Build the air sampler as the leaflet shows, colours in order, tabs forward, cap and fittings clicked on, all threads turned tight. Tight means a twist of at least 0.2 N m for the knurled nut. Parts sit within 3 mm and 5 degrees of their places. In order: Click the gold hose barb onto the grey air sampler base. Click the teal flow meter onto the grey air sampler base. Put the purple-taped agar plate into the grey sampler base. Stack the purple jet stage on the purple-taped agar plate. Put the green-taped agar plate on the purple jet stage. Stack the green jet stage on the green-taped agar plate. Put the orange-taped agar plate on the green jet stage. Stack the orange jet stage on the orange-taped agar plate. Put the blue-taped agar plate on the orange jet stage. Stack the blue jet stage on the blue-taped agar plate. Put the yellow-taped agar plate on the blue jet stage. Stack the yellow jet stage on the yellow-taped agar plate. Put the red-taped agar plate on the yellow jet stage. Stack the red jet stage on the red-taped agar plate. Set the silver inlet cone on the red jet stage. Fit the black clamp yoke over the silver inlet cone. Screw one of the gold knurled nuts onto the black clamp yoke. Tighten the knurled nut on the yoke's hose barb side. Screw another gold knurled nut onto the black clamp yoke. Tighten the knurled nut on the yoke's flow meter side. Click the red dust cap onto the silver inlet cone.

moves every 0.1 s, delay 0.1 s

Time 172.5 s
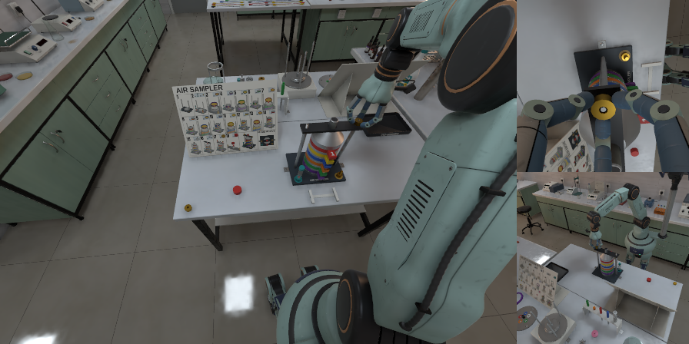C556 R584603373500600500447500415024t500480647i517510647m483510647e559517293 E488556

R500500500500523500500t500508496i488493494m511494494
R500500500500544500500t500509496i486492493m512493494
R501500500500553500500t500511495i483491491m514492492
R501500500500554501500t500513494i481490489m516491491
R500500500500554501500t500514493i479489487m519489489
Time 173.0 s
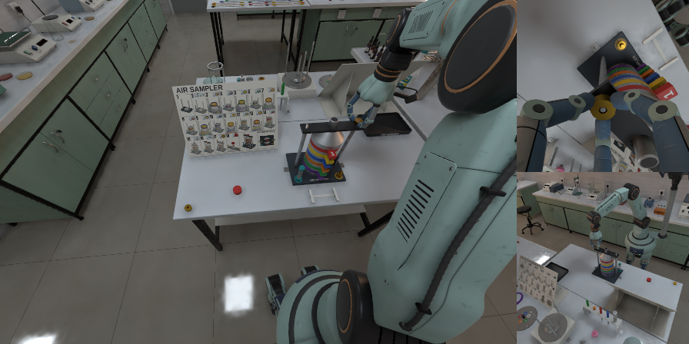C556 R584603373500600500406500465021t500482645i516509646m484509646e559517292 E488556

R500500500500554500500t500516492i477487485m521488487
R500499500500554500500t500517492i476487485m522488487
R500499500500554501500
R500500500500555501500
R500500500500554501500
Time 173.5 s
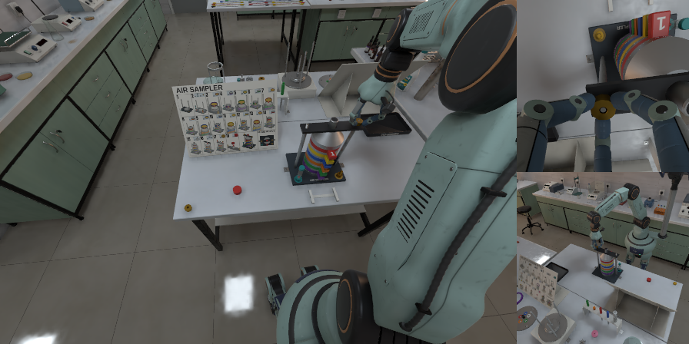C556 R584603372500600500422500563020t500482645i516509646m485509646e559517292 E488556

R500499500499554501500
R500499501499554501500
R500500501500554500500
R500500500500554500500
R500500500500554500500
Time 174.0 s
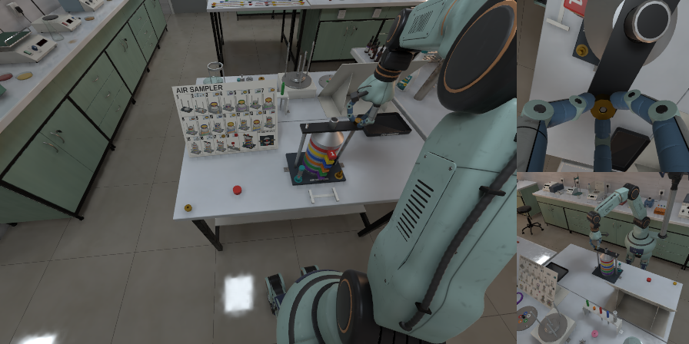C556 R584604373500600500514500599020t500482646i516508646m485509646e559517293 E488556

R500500501500554500500
R500500501500555501500
R500500501500554501500
R500500501500554500500
R500500501500554500500
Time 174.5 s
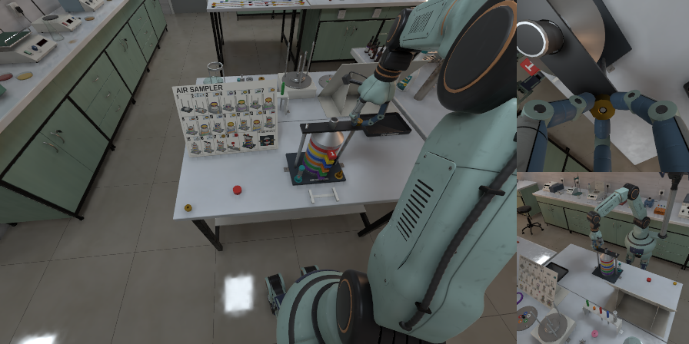C556 R584604373500600500592501539020t500482646i515508646m484508646e559518293 E488556

R500500500500554500500
R501500500500555500500t500517491m522490486
R501500501500554500500
R500500501500553500500
R501500500500553500500
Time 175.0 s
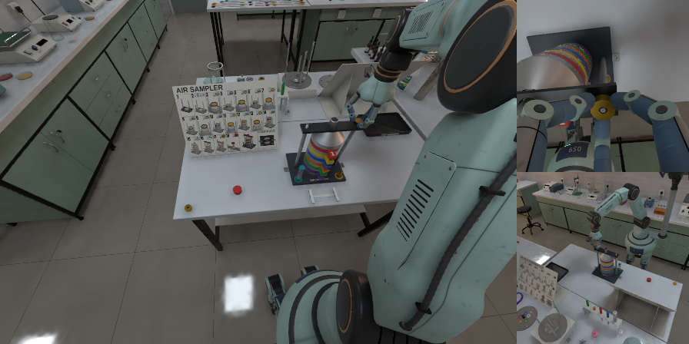C556 R584604373500600500580500440020t500482646i515509646m484509646e559517293 E488556

R501500500500554500500
R501499500500555501500
R501499500500551501500t500513494i482490490m517492491
R501499500500532500500t500504498i493496497m506497497
R500498500500509500500t500499500i501500500m499500500
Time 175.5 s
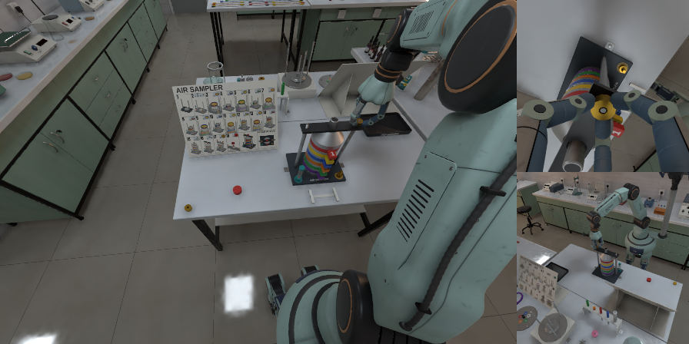C556 R584604373500600500497500400020t500482646i515509646m484509646e559517292 E488556

R500499500500491500500t500497500i503501500m498501500
R501499500500478499500t500495500i504502500m496502500
R500499500500463499500t500491500i508505500m493505500
R500500500500451500500t500493501m493505500
R500501500500446500500i505503500m495503500
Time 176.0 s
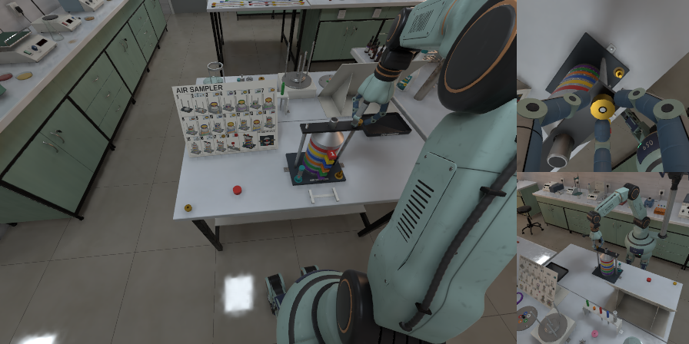C556 R584603373500600500536500407034t500474646i521512647m478512646e559517292 E488556

R500501500500446500500m498501500
R500500500500445500500
R500500500501446500500
R500500500501445499500
R500500500500446499500
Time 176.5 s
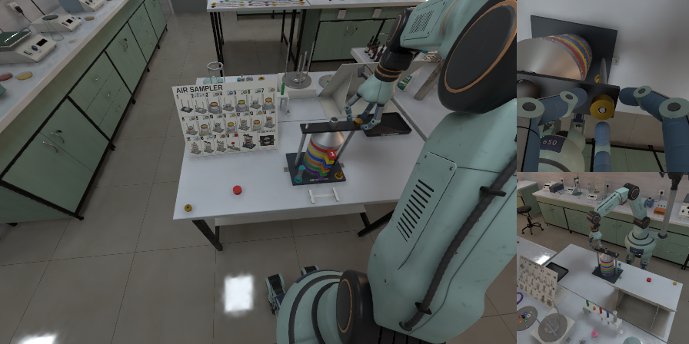C556 R584603373500600500599500483041t500472647i525514647m475514646e559517292 E488556

R500500500500445500500
R500500500500446500500
R500500500500446499500
R500500500500445499500
R500500500500445500500
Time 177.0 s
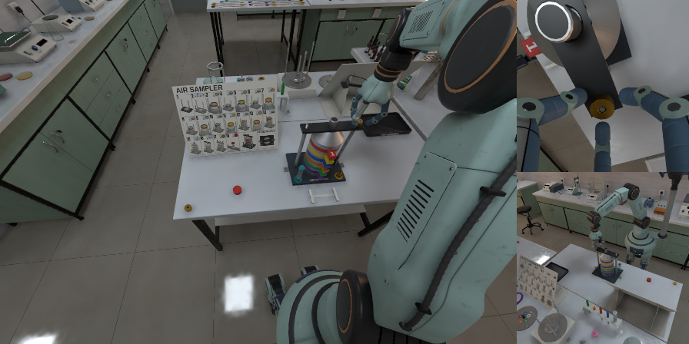C556 R584603373500600500564500577041t500472647i525514647m475514646e559517292 E488556

R500500500500446500500
R500500500500445500500
R500500500500445499500
R500501500500446499500
R500500500500446500500
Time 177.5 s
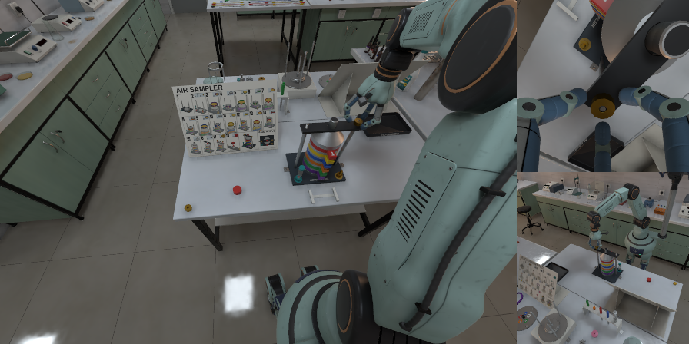C556 R584603373500600500466500594041t500472647i525514647m475514646e559517292 E488556

R500500500500446500500
R500500500500446499500
R500500500500446499500
R500500500500446500500
R500500500500446500500
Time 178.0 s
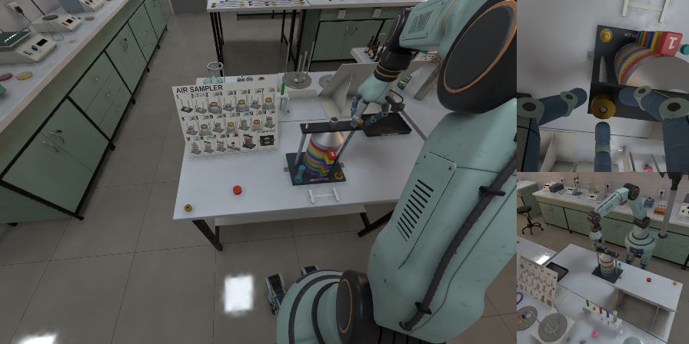C556 R584603373500600500402500519041t500472647i525514647m475514646e559517293 E488556

R500500500501446500500t500505500i496498500m504498500
R500500500501445500500
R500500500500448499500t500505500i496498500
R500500500500457499500t500505500i496498500m504498500
R500500500500471500500t500505500i496498500m504498500
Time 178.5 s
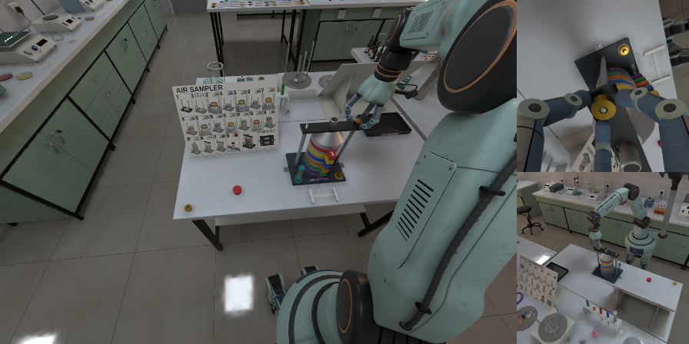C556 R584603373500600500426500433033t500477647i522512647m478513646e559517293 E488556

R500500500500485500500t500505500i496498500
Rt500505500i496497500m504498500
Rt500503500i496497500m504498500
Rt500500499i500500499m501499500
R500501500500503500500t500508496i490494495m508495496
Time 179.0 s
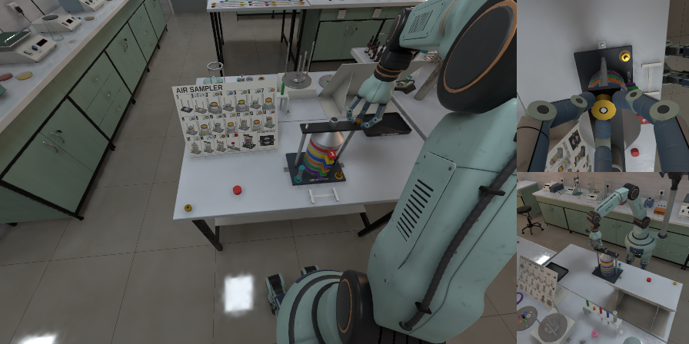C556 R584603373500600500447500415023t500482647i518510647m482510647e559518293 E488556

R500501500500520500500t500516492i481489489m518490490
R500500500500537500500t500520490i477487486m522487486
R500500500500544500500t500516492i481490489m517489490
R500500500500546501500t500517491i479488487m518487488
R500499500500545501500t500519490i477486485m520485486
